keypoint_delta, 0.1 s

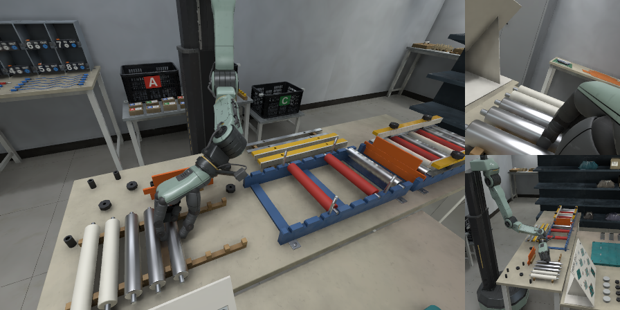R -133 449 294, -14 89 -43, -88 -31 -36, 12, tips 20 34 148, 20 78 150, 8 52 86, -13 49 76. Base. Camera 487, 1 59 81, 100 -2 0

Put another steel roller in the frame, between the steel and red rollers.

R501497500490497495510504504t503529490i505470489m500500496r500500497 B500500500
